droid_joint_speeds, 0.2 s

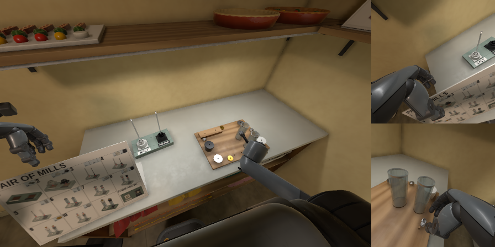R joints -30 51 -11 124 -4 -81 129, 378 -465 68, 34 -1 -94, 0 -100 0, 25, tips 17 26 124, 25 68 125, 6 68 125, -13 40 67. L joints 57 115 -55 114 -79 72 -146, 433 356 337, -34 -9 -94, -90 -26 35, 59, tips 17 -9 124, 27 -85 125, 6 -85 125, -16 -85 121. Torso joints 774. Base. Head -16 47. Camera 127 -22 678, 66 -19 -73, -28 -96 0

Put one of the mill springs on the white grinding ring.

[0.00, 0.01, -0.01, -0.03, 0.00, 0.06, -0.02, 0.75, 0.000, 0.008, 0.000, 0.000, 0.000, 0.000, 0.000, 0.000, 0.000, 0.000, 0.000, 0.000, 0.00, -0.01, 0.00, -0.01, 0.00, 0.00, 0.00, 0.38, 0.000, 0.000, 0.000, 0.000, 0.000, 0.000, 0.000, 0.000, 0.000, 0.000, 0.000, 0.000, 0.000, 0.000, 0.000, 0.00, 0.00, 0.00]
